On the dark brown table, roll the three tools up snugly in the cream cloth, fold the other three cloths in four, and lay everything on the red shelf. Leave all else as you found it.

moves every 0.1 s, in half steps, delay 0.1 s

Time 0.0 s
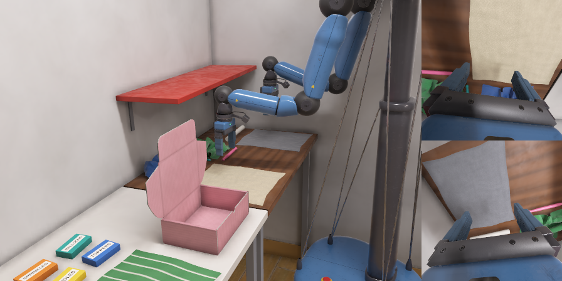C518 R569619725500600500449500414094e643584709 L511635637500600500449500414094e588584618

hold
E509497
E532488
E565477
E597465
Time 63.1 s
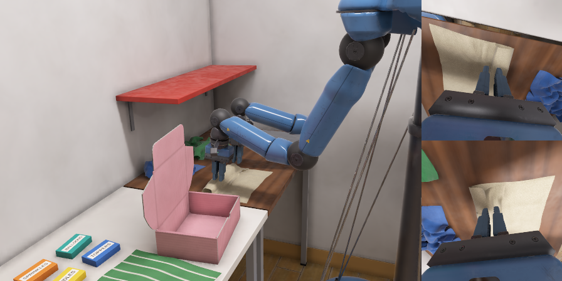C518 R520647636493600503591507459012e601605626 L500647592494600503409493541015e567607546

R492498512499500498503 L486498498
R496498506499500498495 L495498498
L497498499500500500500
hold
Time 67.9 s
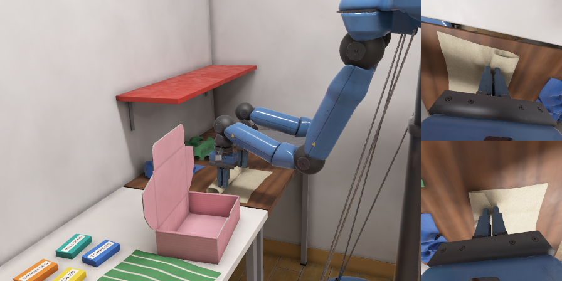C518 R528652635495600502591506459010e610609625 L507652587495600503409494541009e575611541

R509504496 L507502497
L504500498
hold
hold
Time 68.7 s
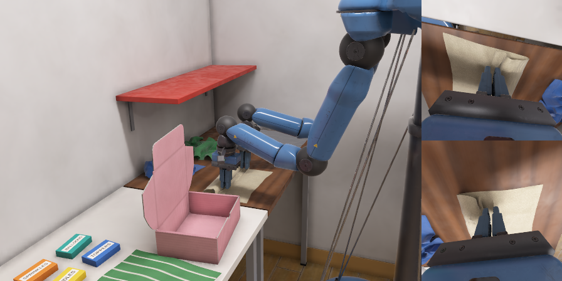C518 R530653634495600502591505459010e611610624 L508652587495600503409494541009e576612541

hold
R502494499501500502503 L500494500500500500503
R501486497501500502508 L502488499500500500509
R500476496499500503500 L503480501503500501500
R500470496497500503524 L503474503503500501519
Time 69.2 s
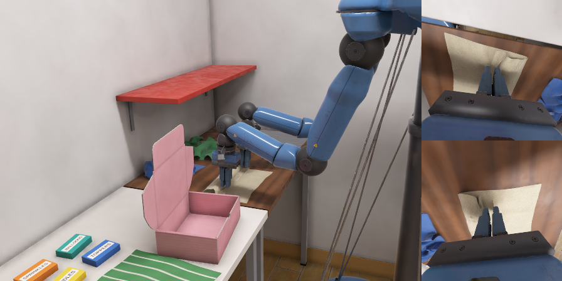C518 R530651634494600502591506459012e611610624 L508651587495600503409494541011e575612541

R494476492497500503500 L503474507504500500500
R486484489495500503518 L500478515508500498509
R473488484493500503500 L497482521507500497500
R462490480493500503514 L490486527507502497508
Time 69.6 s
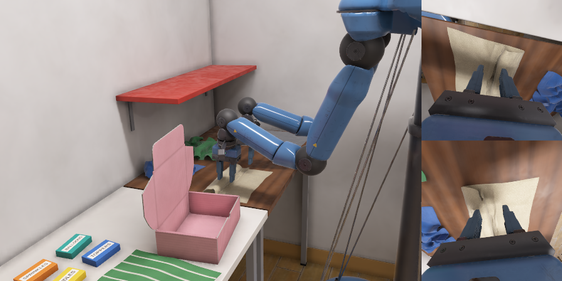C518 R528646631491600499591507459050e610609624 L509645589495600508409493541037e575611541

R456494476493498503500 L487490530505502497500
R457496478495498503504 L489494529505500497500
R468498484496500502500 L493496523
R480498490 L495498513502500499500
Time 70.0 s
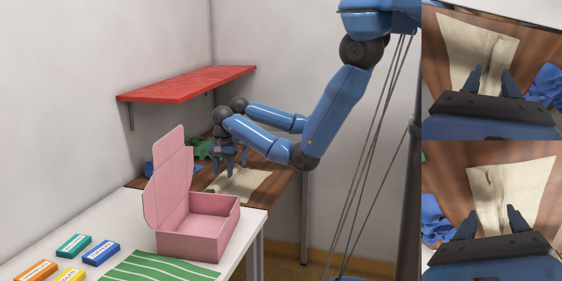C518 R518645626490599494591507459066e602605624 L506644596498599512409493541045e570609545

R491498495 L497498508
R497498499 L499498503502500499503
hold
L502500499
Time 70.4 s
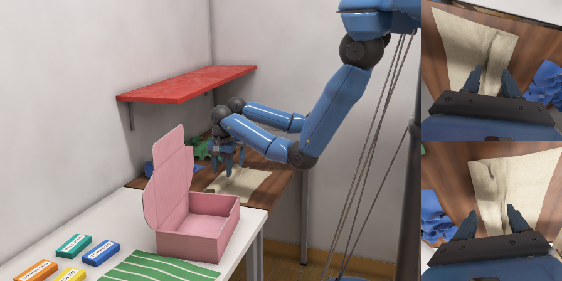C518 R516645626489599494591507459066e600605624 L506643597498599513409493541045e570608545

hold
hold
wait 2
R502500499
R506500499 L504500500 B502501500
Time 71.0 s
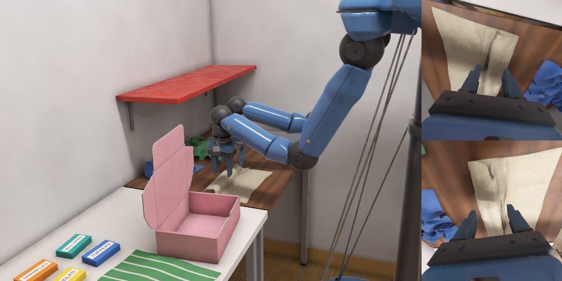C518 R516645626489599494591507459066e600605624 L506643597498599513409493541048e570609545

R511500499 L511500499 B504502500
R513500500 L515500500 B507504500
R518500501 L518500501 B509505500
R521500502 L521500502 B510505500
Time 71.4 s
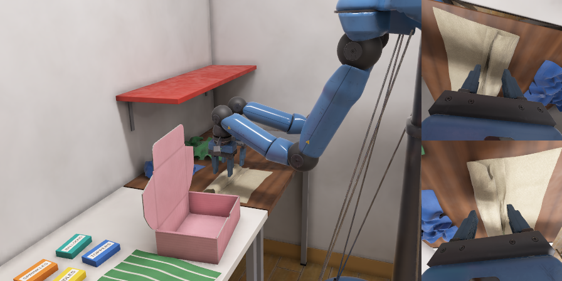C518 R517645626489599494591508459066e600606624 L506643597498599513409493541048e569610544

R525502502 L525500502 B511506500
R528500503 L529500502 B512507500
R529498502 L529500502 B513507500
R529498502 L529500500 B513507500
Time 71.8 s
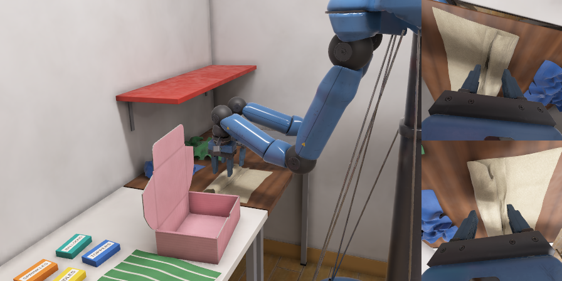C518 R517645626489599494591508459066e600608623 L506643597498599513409493541048e567611543

R529502502 L529500500 B513507500
R527500501 L529500502 B513506500
R527500501 L528500503 B512506500
R525500502 L523498502 B510506500
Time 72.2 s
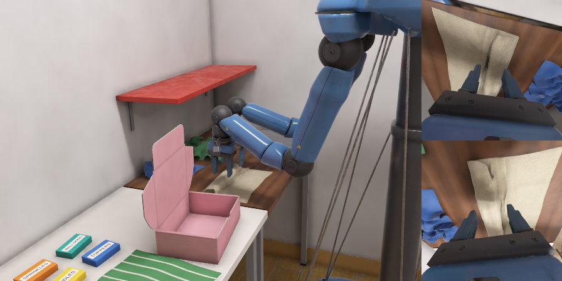C518 R516645626489599494591508459066e599611623 L506643597498599513409493541048e564613541

R521500502 L520500500 B508505500
R515498500 L517498499 B507503500
R513498499 L512498501 B505502500
R507500501 L505500502 B503502500
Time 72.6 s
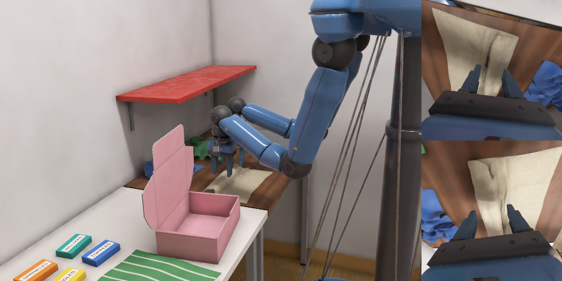C518 R516645626489599494591508459066e598612622 L506643597498599513409493541048e563613539

R503500501 L503500501
hold
hold
hold
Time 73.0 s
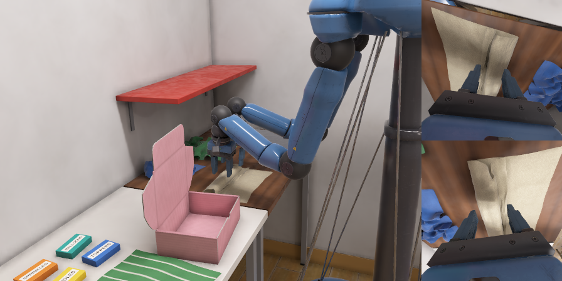C518 R516645626489599494591507459066e598612622 L506644597498599513409493541048e563614539

R500502500
Re504490500 L500502500e503490497
Re506480499 Le506480495
Re508476498 Le506476495
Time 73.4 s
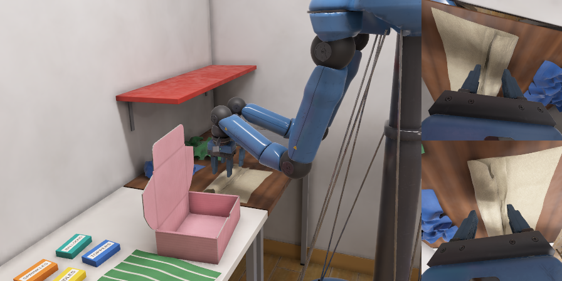C518 R516645626489599494591507459066e599610622 L506644597498599513409493541048e563611539

Re509474500 Le506474495
Re509470500 L500500500e506470495
Re509466500 Le508466494
Re509464500 Le508464494
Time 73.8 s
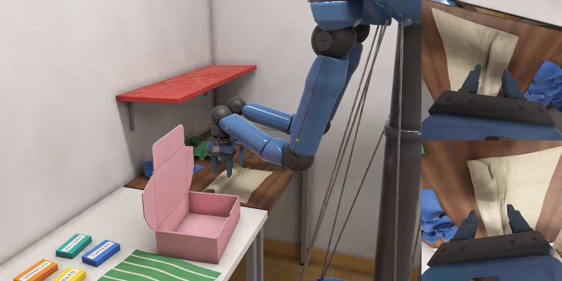C518 R516645626489599494591507459066e600604622 L506644597498599513409493541048e565605537

Re508462498 Le506462495
Re506462499 Le506462495
Re506462499 Le505462496
Re504462500 L500498500e505462496
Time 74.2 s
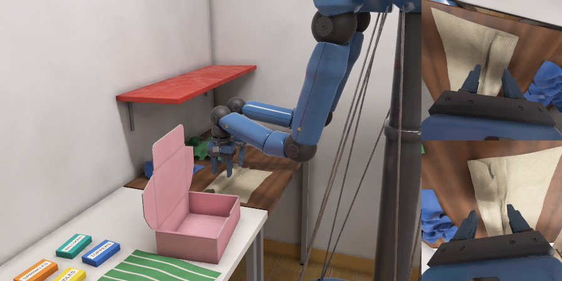C518 R516645626489599494591507459066e601597622 L506644597498599513409493541048e566598537

Re504464500 Le503464497
Re503468501 Le504468498
R500498500e502474499 Le502474499
Re502480499 Le502480499
